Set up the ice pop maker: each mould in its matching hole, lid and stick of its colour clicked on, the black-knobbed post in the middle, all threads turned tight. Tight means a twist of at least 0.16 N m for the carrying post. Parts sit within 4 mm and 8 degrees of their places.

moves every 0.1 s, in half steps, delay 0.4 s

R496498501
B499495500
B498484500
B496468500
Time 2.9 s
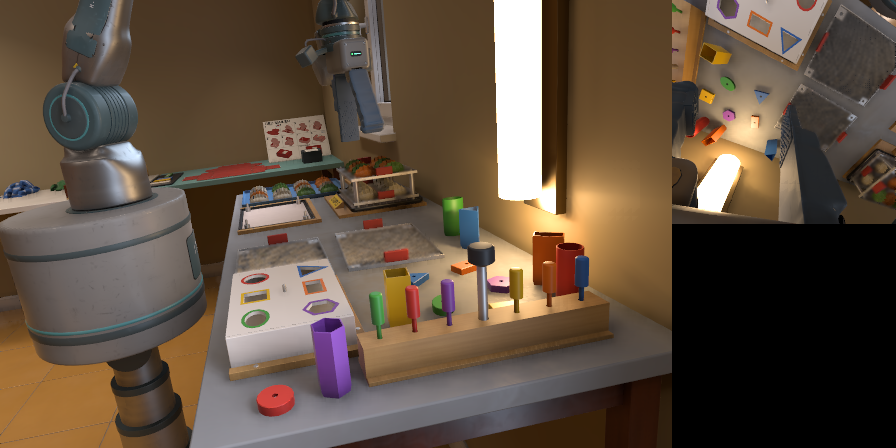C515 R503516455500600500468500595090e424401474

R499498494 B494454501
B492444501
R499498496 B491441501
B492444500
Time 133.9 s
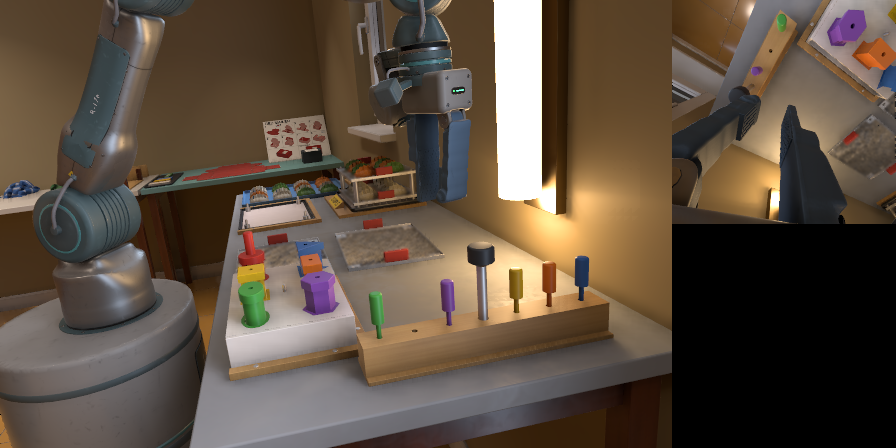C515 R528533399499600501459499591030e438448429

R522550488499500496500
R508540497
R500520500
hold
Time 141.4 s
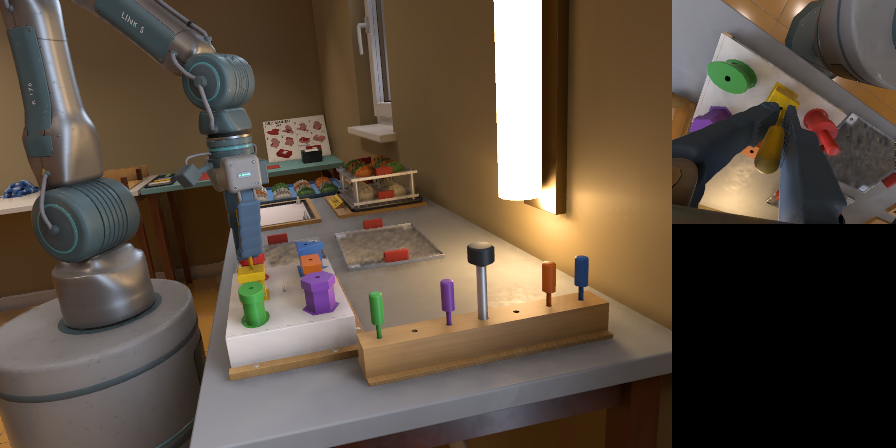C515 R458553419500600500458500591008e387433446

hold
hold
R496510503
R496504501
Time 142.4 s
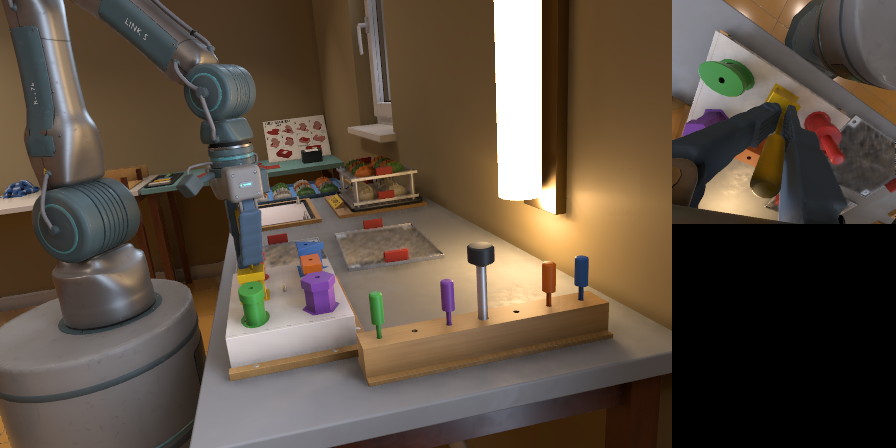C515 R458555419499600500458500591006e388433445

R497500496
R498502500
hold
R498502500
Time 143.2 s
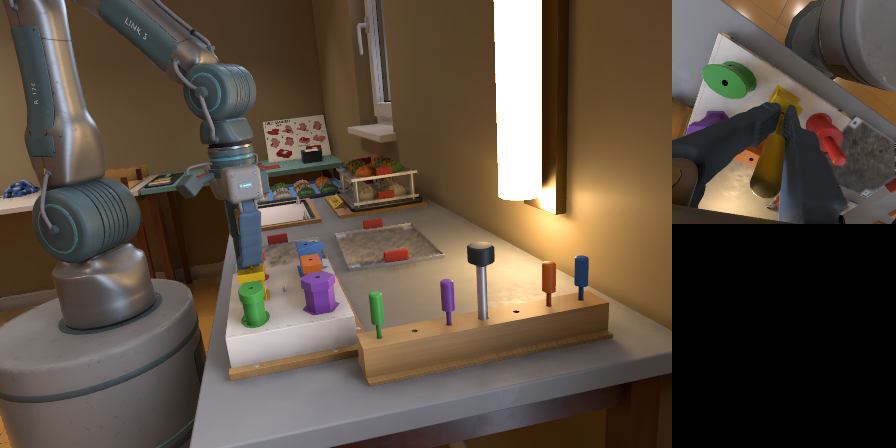C515 R458555418499600500458500591006e389433445

hold
R496500501
hold
hold
R496500501500500500510
R496498501500500500505
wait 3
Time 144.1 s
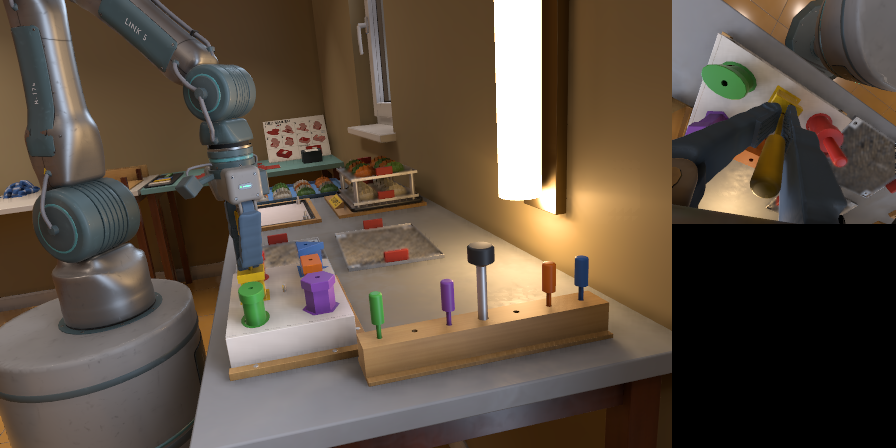C515 R458556418499600500458500591006e389433445

hold
hold
hold
hold
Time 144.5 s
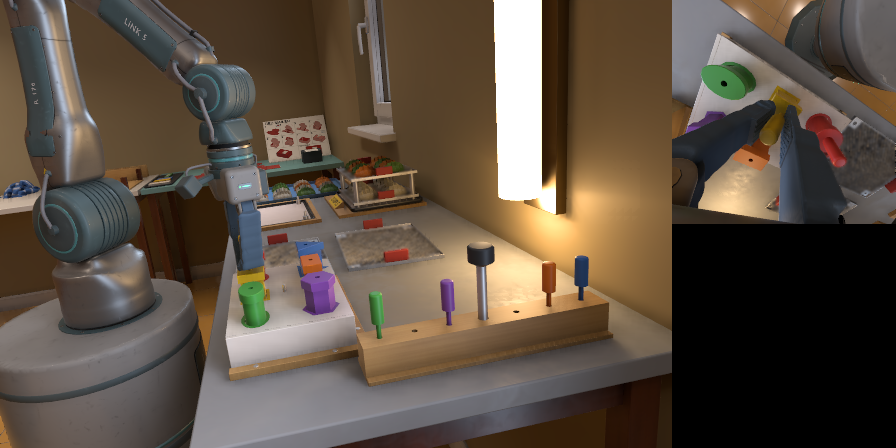C515 R458556418499600500458500591013e389433445

R498498500500500500497
R496498503
R497498505
R497498505
R496498503
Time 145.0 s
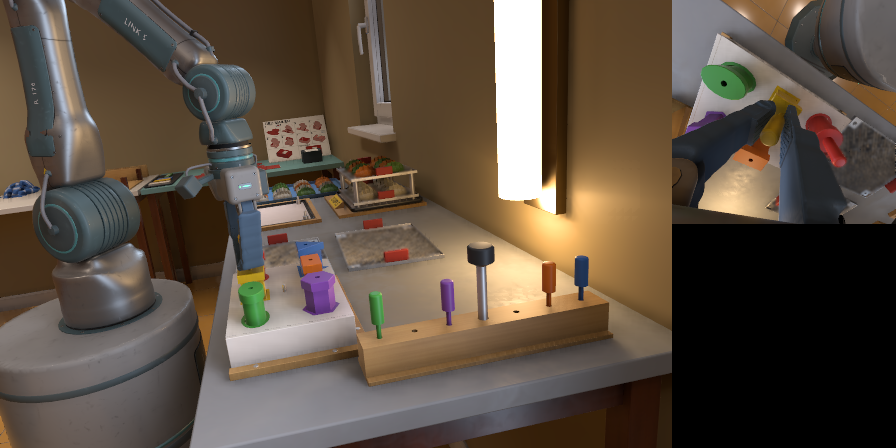C515 R458556418499600500458500591012e389433445

R496498503
R496498503
R496498503500500500503
hold
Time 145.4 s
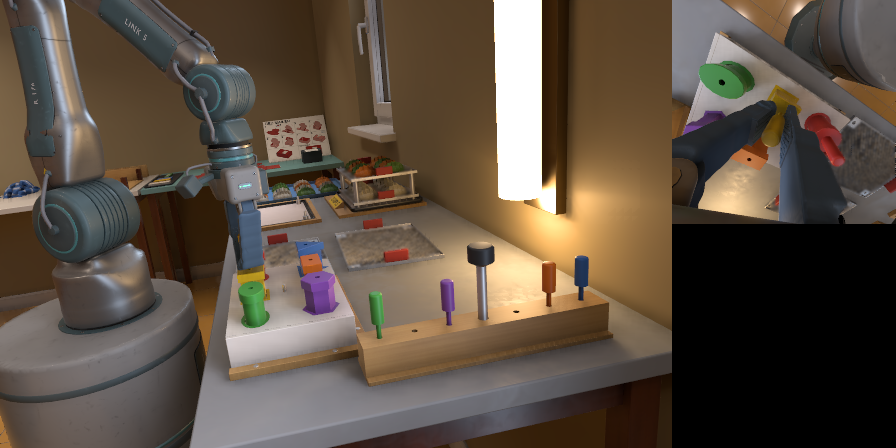C515 R458556419499600500458500591012e389433445

hold
hold
hold
hold
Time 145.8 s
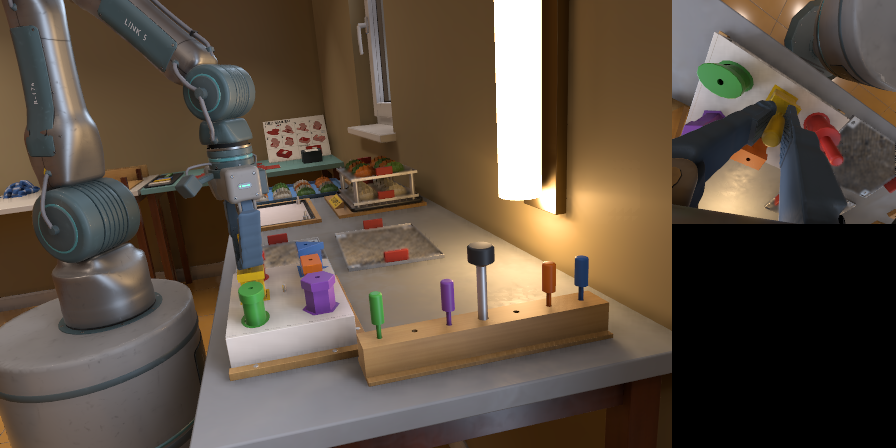C515 R457556419499600500458499591013e388433445

hold
R496498501500500500503
R496498503500500500510
R496496503
R498488502
R496474503
R496454503
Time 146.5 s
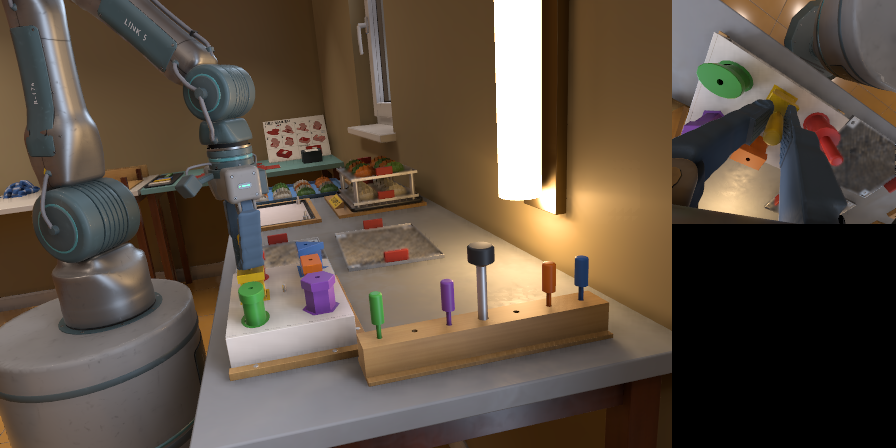C515 R457556419499600500458499591015e388433445

R498432502
R503438491500500498500
R509464478
R510494474
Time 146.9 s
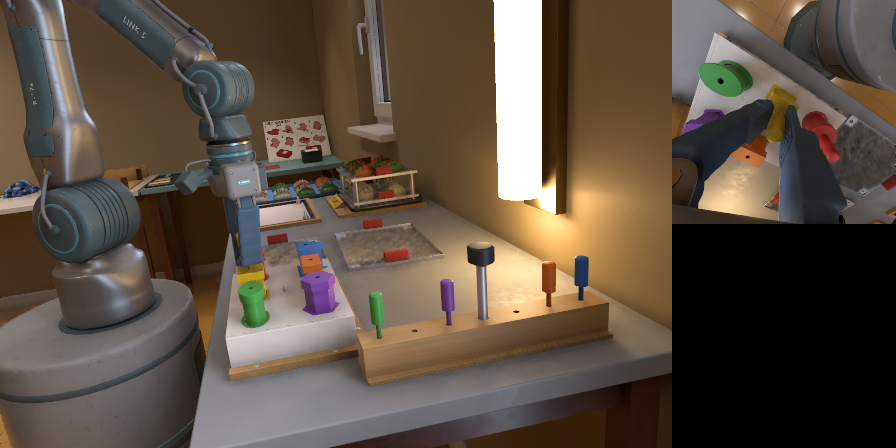C515 R457554420499600500458499591016e386433446

R507512483
R501520494
R498524500
R496524503
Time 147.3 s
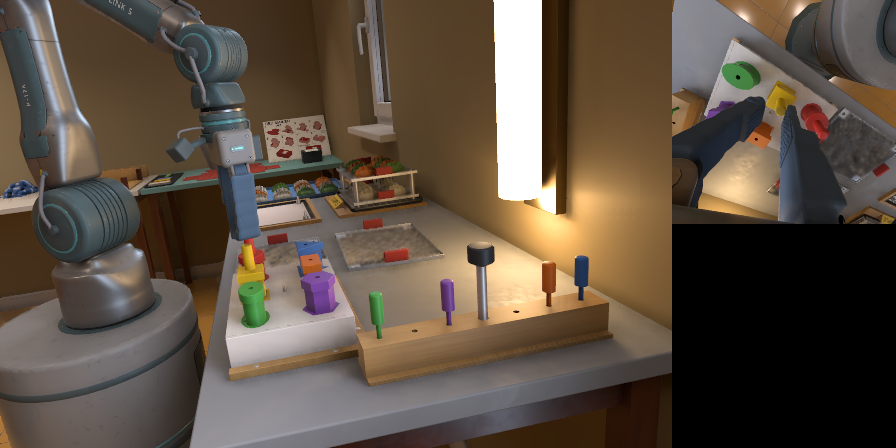C515 R458543418500600500458500591025e381433448

R496526503
R496530501
hold
hold
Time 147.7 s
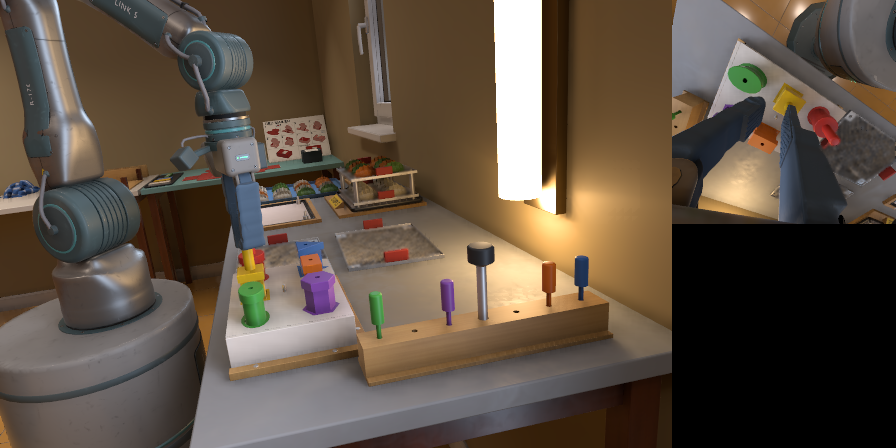C515 R459546416500600500458500591025e385433447

hold
R496520501
R496510501
R498500500
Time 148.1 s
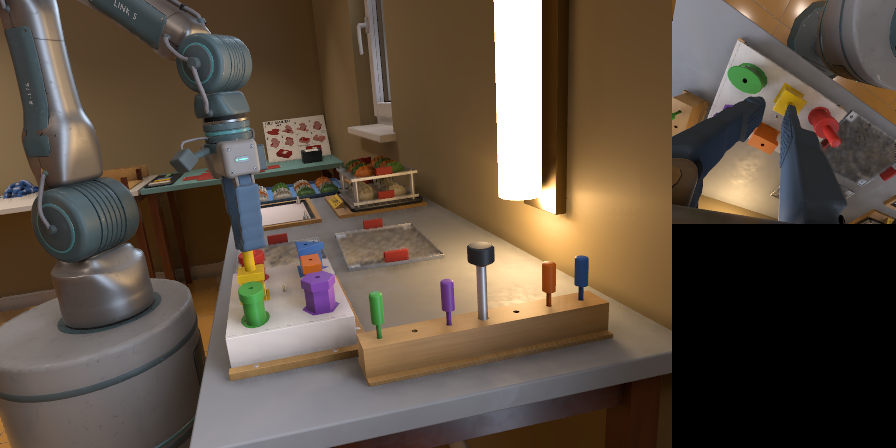C515 R459546416500600500458500591025e385433446

R498490500
R496478503
R500466500498500498505
R522466482500502498500
R548474460
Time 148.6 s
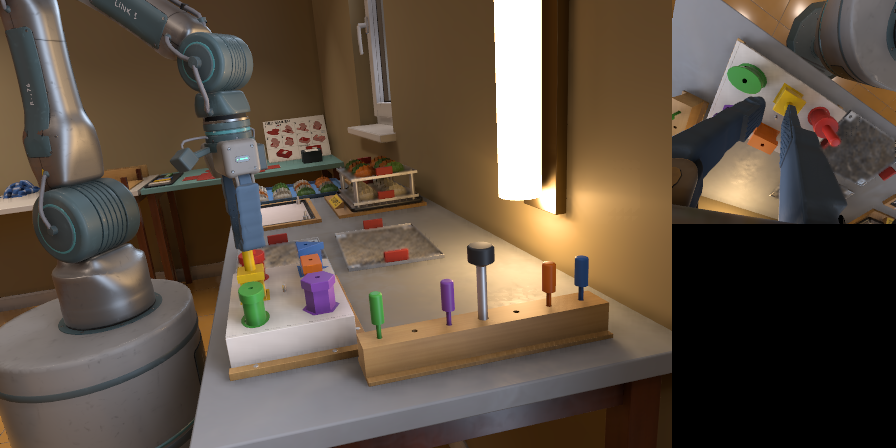C515 R459546416500600500458499591025e385433447

R572488442500504502500
R583498434500506500500
R584506430500508500500
R584508430498508498500
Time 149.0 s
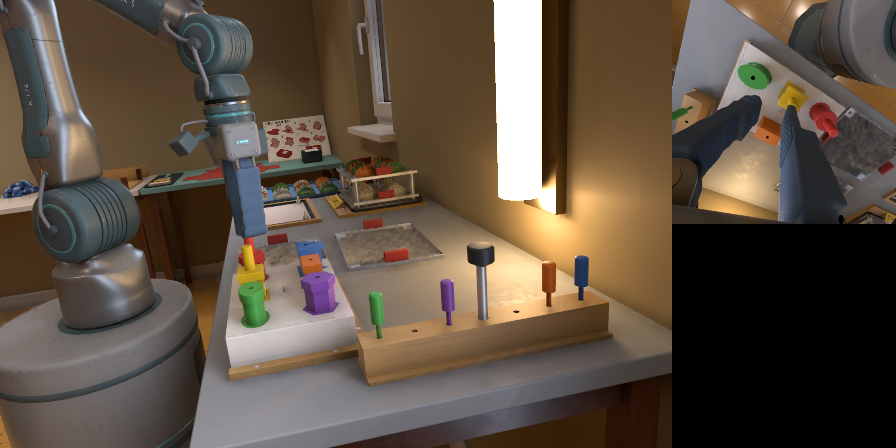C515 R462540414500600500459500591030e383433447

R584510430498508498500
R583510434498506498500
R577514437500506498500
R568516445500506498500
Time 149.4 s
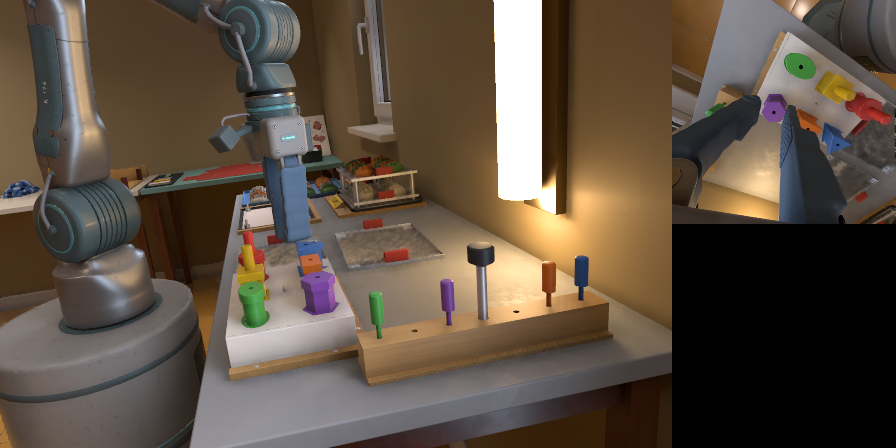C515 R479540400499600501463499593030e401434439

R547518462
R527518480
R509512493
R502502498498500498500
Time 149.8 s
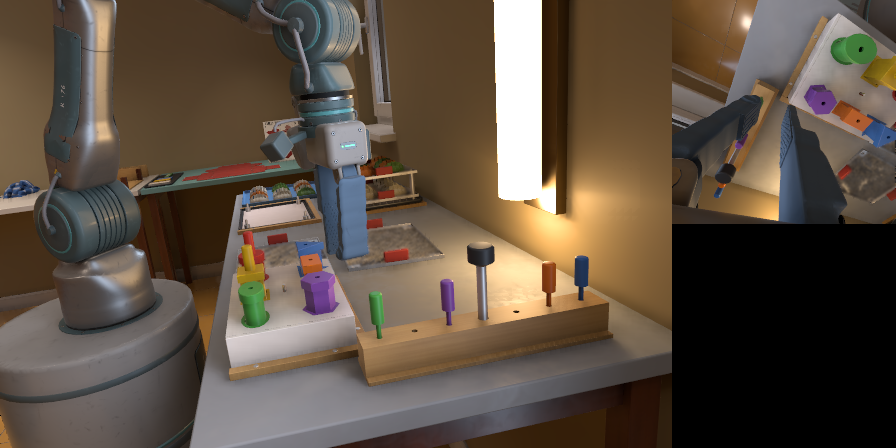C515 R496543386499600501467499594030e418439429

R498498500
hold
R498500500
R498510500
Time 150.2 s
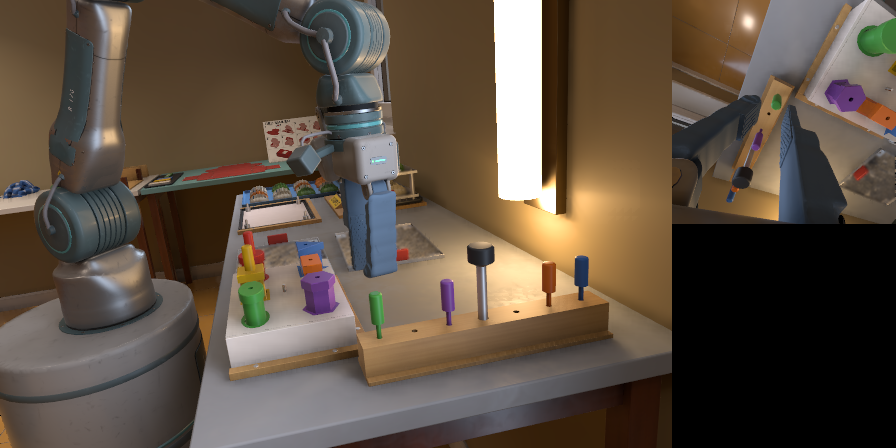C515 R501547382499600500468499595030e426443424

R498522500
R498536500
R498544500
R496544501
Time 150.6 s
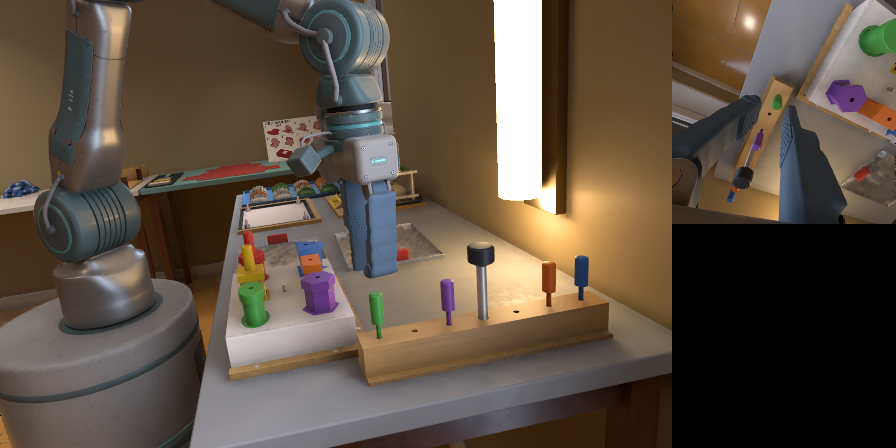C515 R501547382500600500468500595030e426443424

R496538501
R498526500
R498518498
R498508498
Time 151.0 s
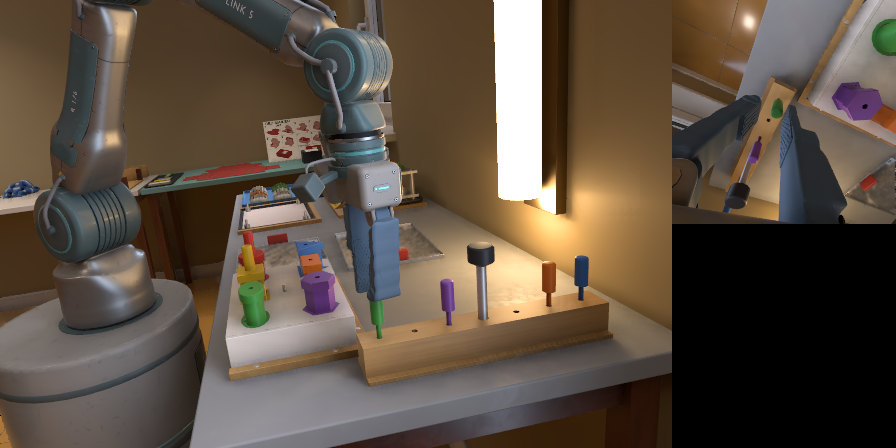C515 R502555382500600500468500595030e429445423

R498502500
R498498502498500500500
R498496502498500500470
hold
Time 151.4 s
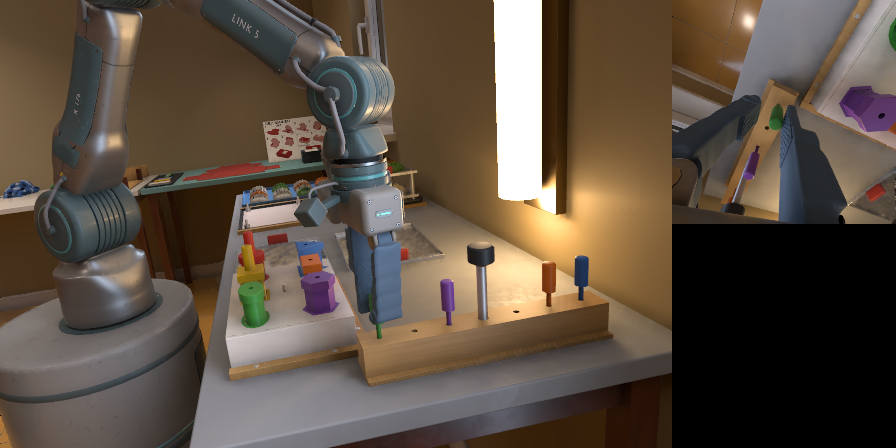C515 R502561381500600500468500595030e431446421

hold
hold
hold
hold
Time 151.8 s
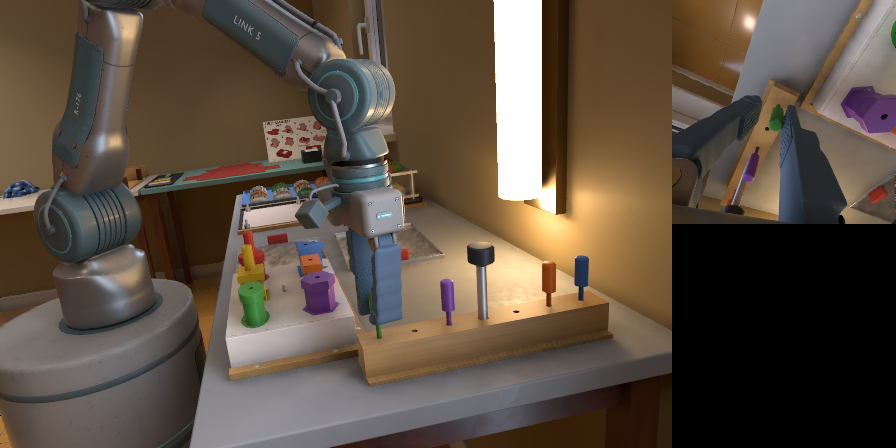C515 R502561382499600499468501595022e431447421

R496488501
R498472500
R496448503
R491424505
R472414513
R442424527500496500500
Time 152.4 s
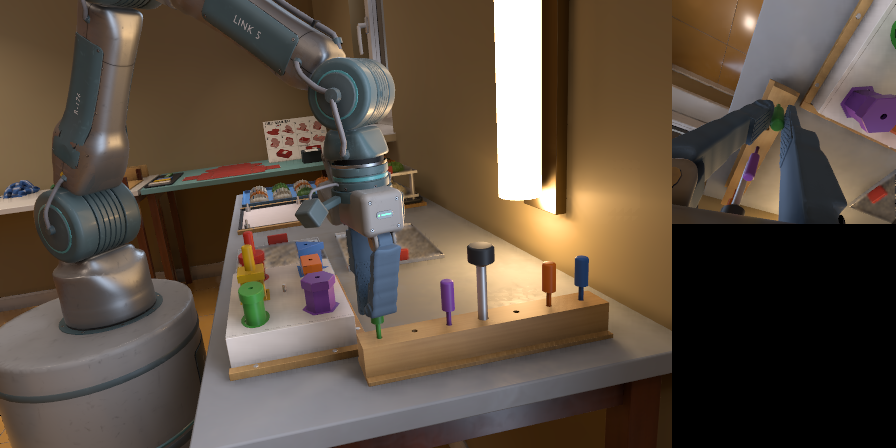C515 R502561381499600499468501595014e431446421

R417442539500494500500
R404452543502492500500
R402460544502492502500
R400466546500492502500
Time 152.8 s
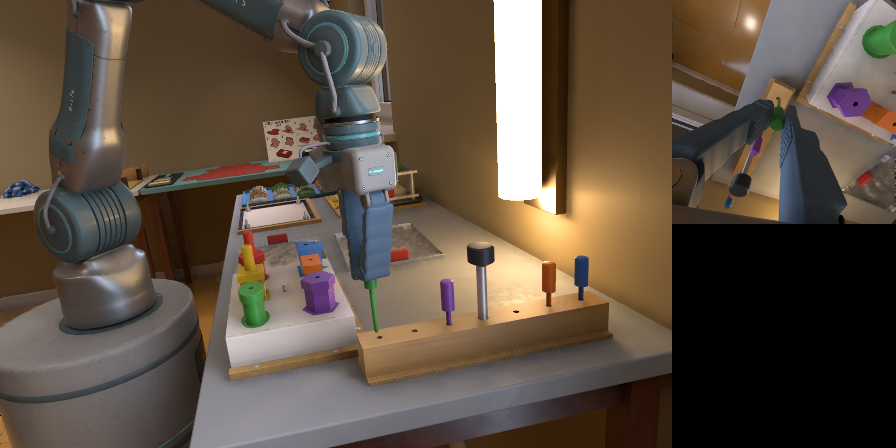C515 R500547382500600499468501595014e424442425

R404472545500492502500
R409478542500492502500
R426492534
R449506524
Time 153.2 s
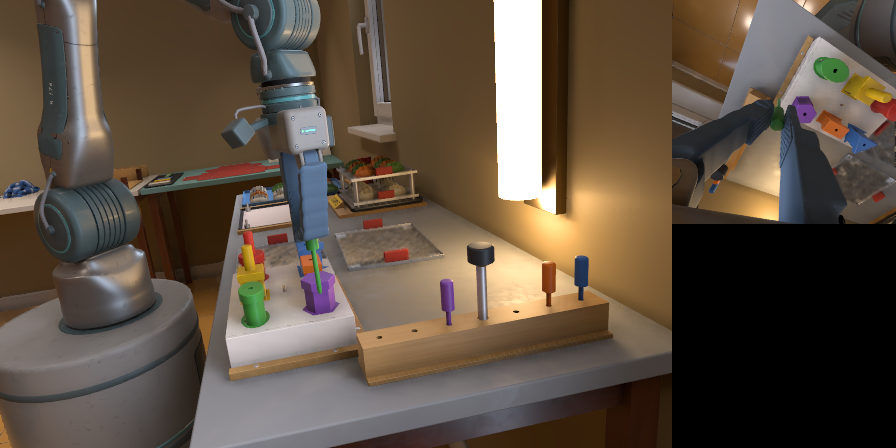C515 R482537390501600499463501593014e406435435

R472510513
hold
R496500501
hold
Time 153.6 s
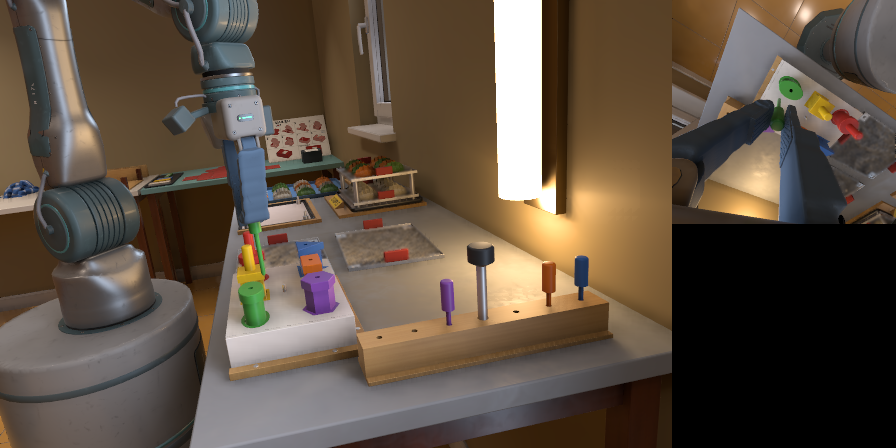C515 R464533399500600499459501591014e389433444

hold
R496508501500498502500
R494516501502496502500
R494520501502496502500
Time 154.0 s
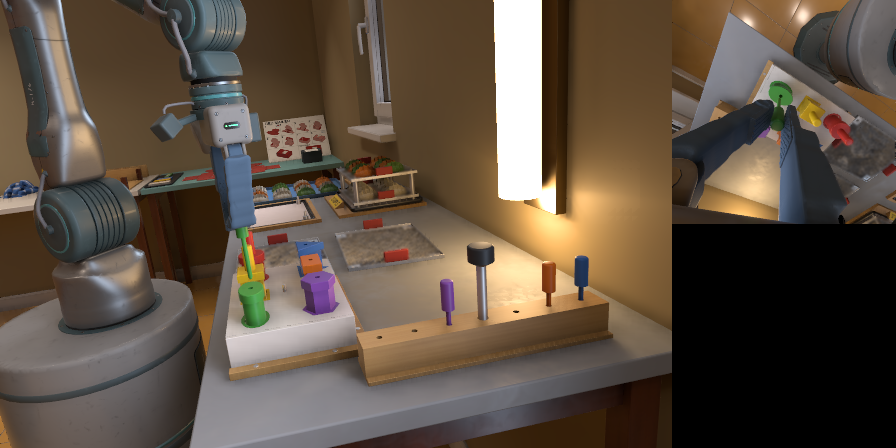C515 R461535400500600499459501591014e387433446

R496516501500498500500
R498518500
R498526502
R496540501
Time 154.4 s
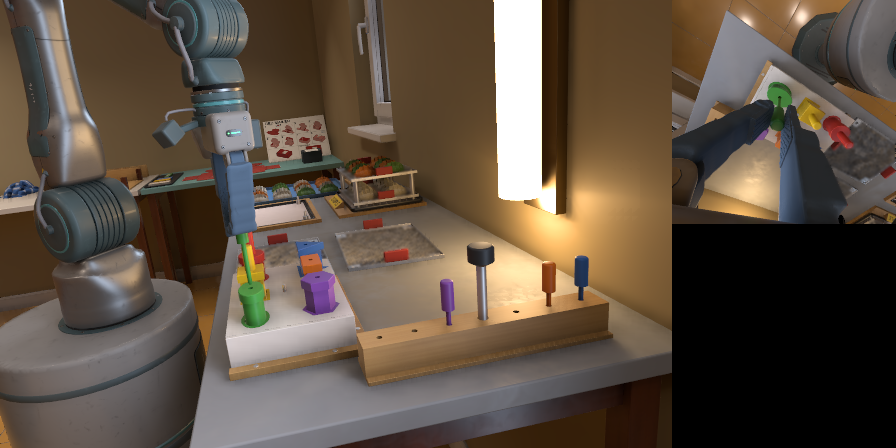C515 R460538400498600500457499590014e388433445

R496552501
R496550501
R498540500
R496530503
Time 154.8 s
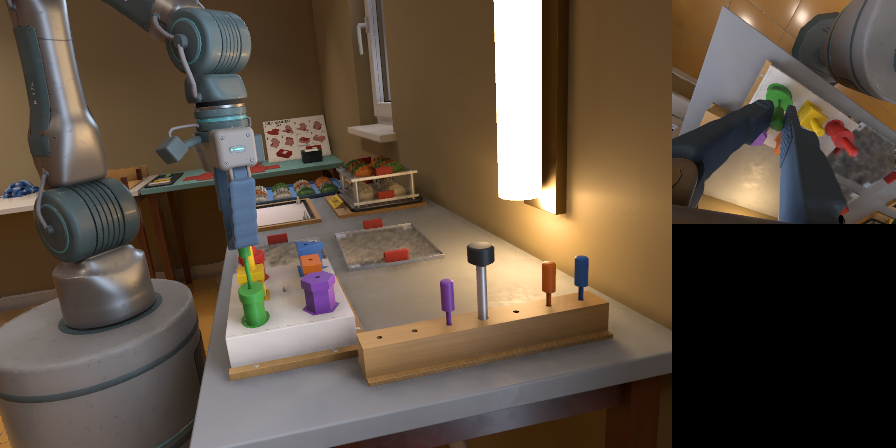C515 R460543400498600500457499590014e390433444

R496524501
R496520503
R496526503
R496528503
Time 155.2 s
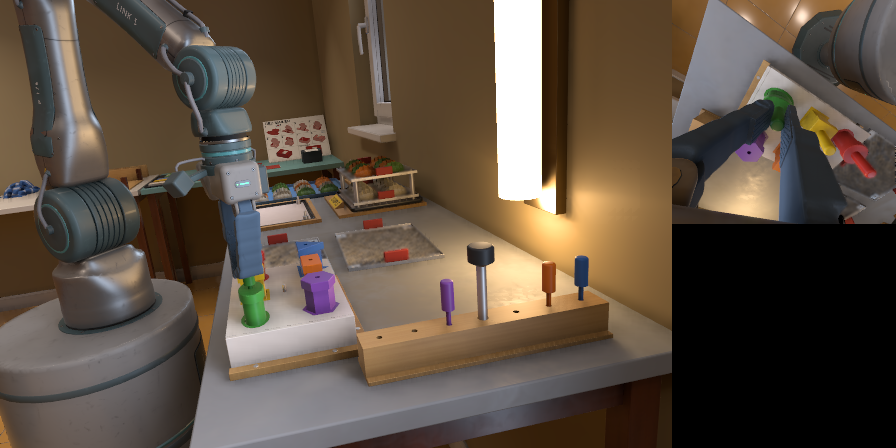C515 R460553400498600500457499590014e395433441

hold
hold
hold
R496510503
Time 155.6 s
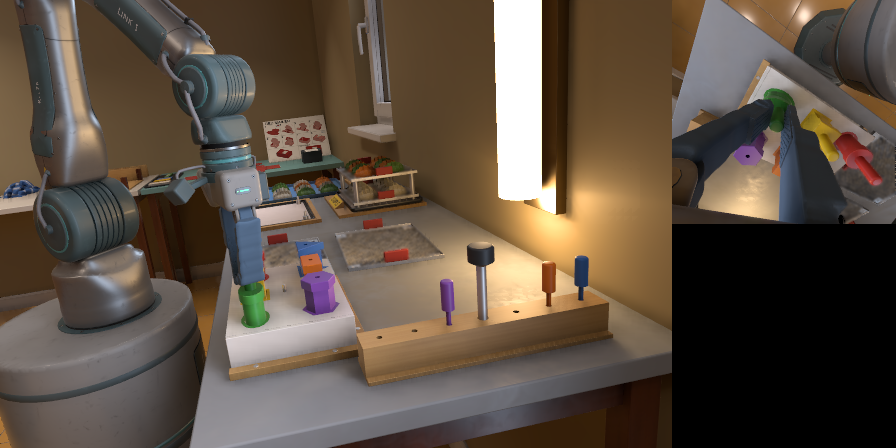C515 R460554400499600499457500590015e396433440

R496506503502500502507
R496502503
R496500503500500502510
R496498503
hold
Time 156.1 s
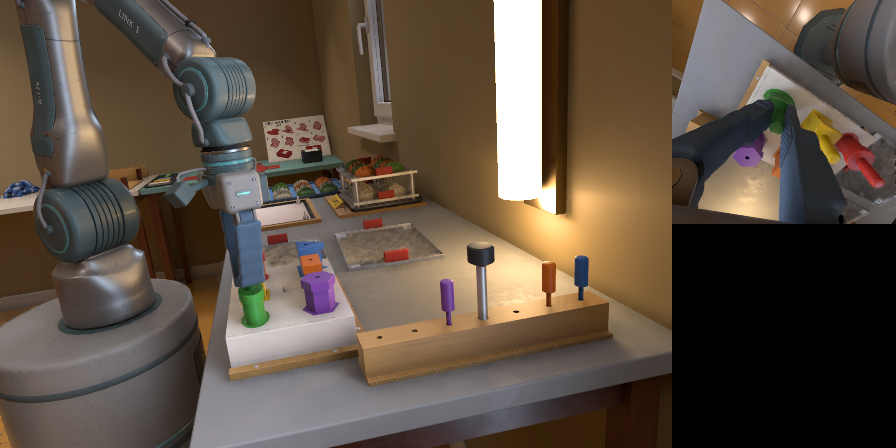C515 R461555400499600499457500590014e397433440

hold
R496496501
R496484503
R497470505
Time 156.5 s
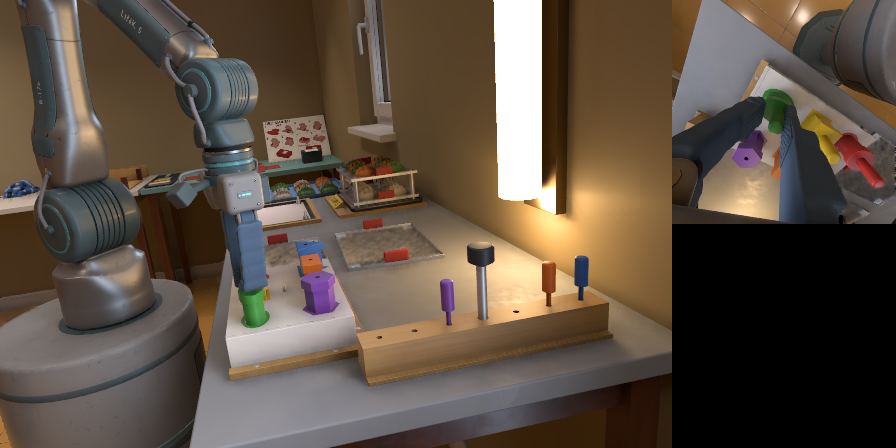C515 R460555400498600500457500590025e397434440

R496450503
R500442498
R506458485502500498500
R510488476501500496500
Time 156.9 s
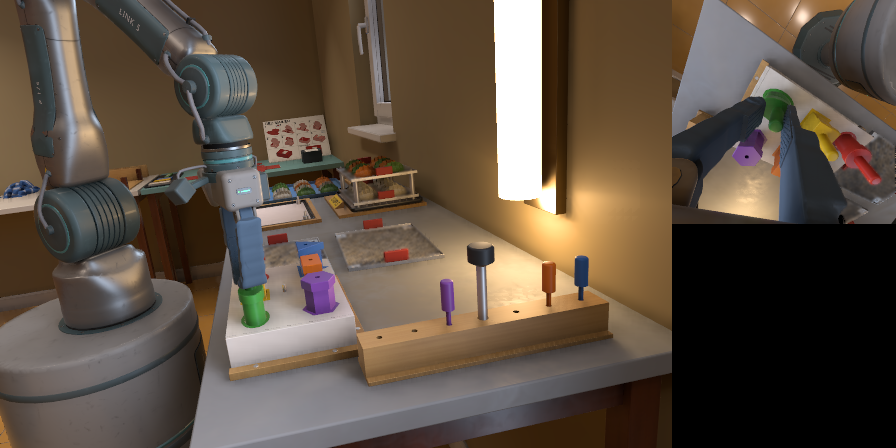C515 R460553401498600500457499590025e396433440

R509512480
R503520491
R498522500
R496526503
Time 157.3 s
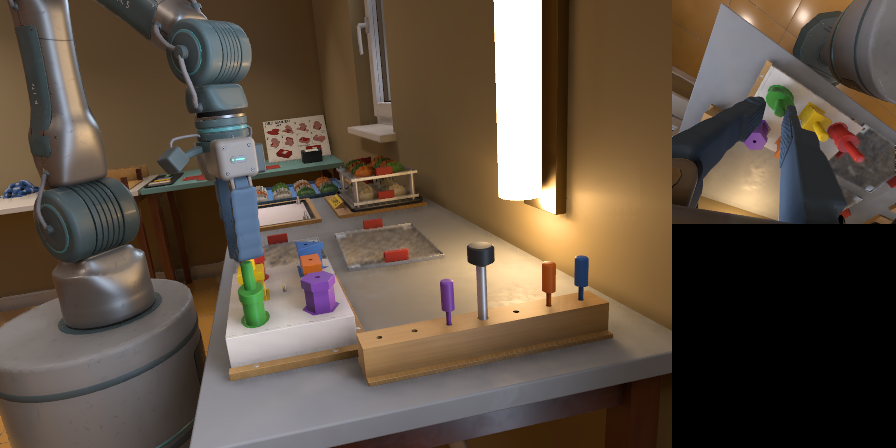C515 R461544399499600500457500590025e392433443

R496528503
hold
hold
R496518501
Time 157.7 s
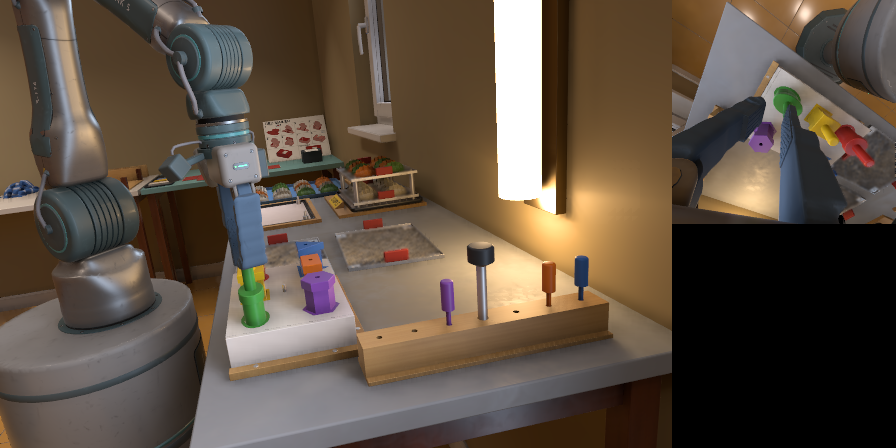C515 R462546397500600500457500590025e394433441

R496508501
R498500500
R498490502
R497478505
R501468504500500500505
R527464502
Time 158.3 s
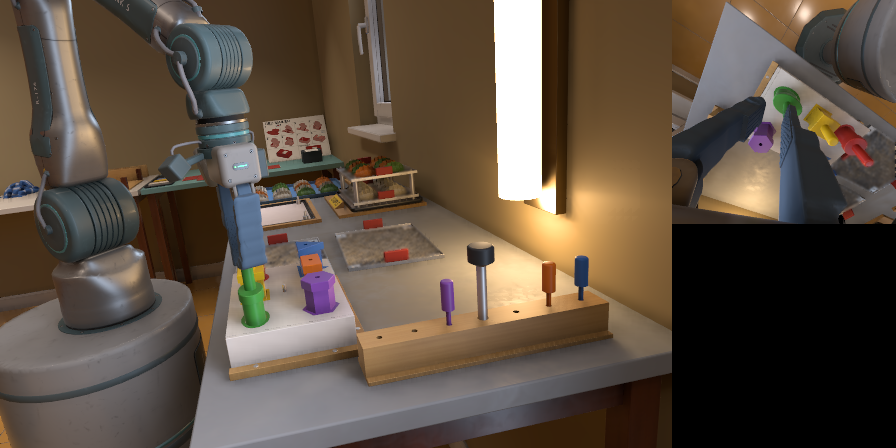C515 R462546397500600500457500590025e394433441

R557468499500498500500
R586480495500496500500
R600490493500494500500
R606496494
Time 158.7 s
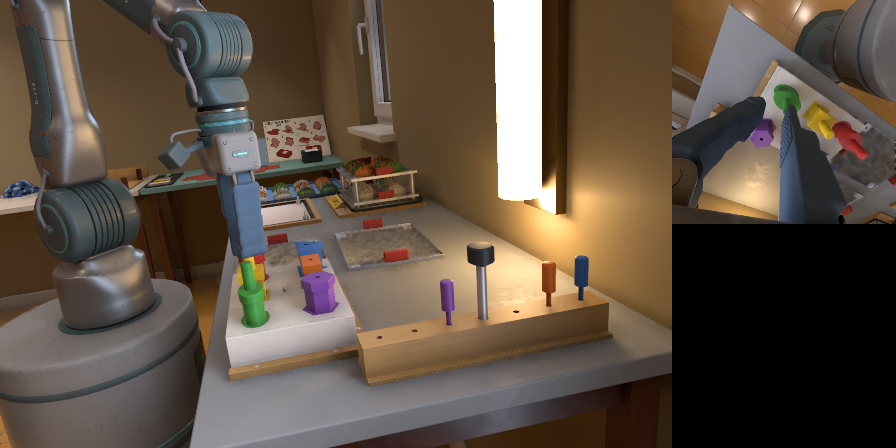C515 R463542397500600500457500590028e393433442

R606498494500496498500
R604500494500496498500
R604500494500494498500
R607500496500494498500
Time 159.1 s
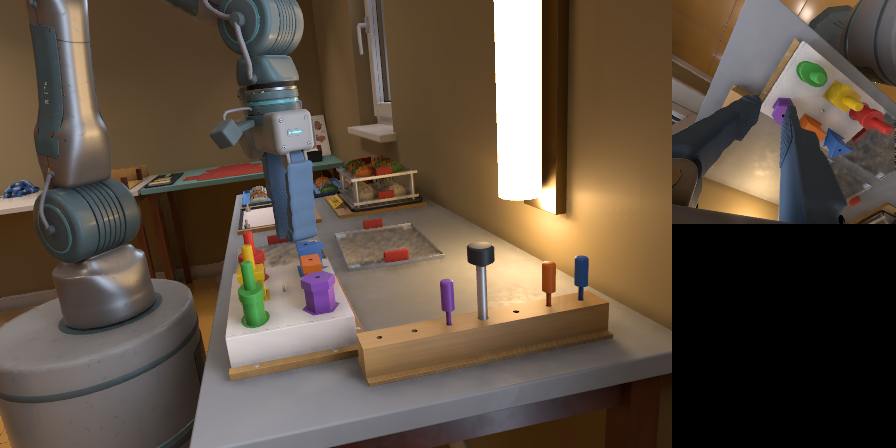C515 R481538396499600500454499589030e403435437

R607500496
R606500494499496496500
R604500494499494496500
R604500494500494498500
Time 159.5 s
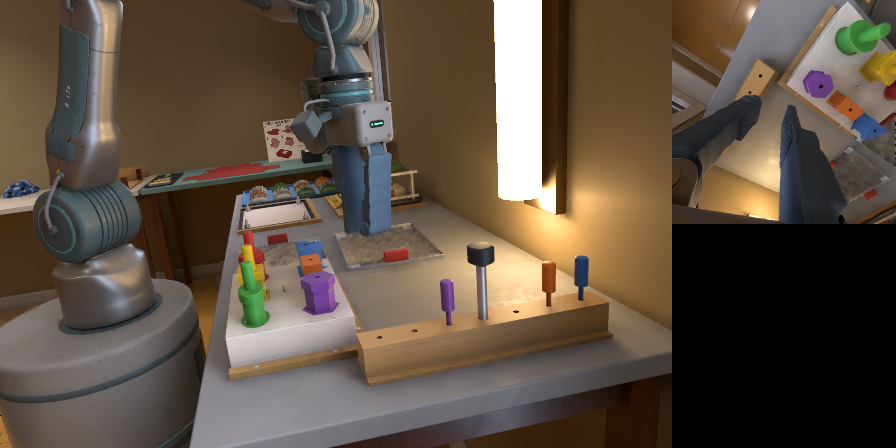C515 R503539395499600500451499587030e420440431

R606500494500496498500
R606504494500496498500
R602508494500494498500
R590516496
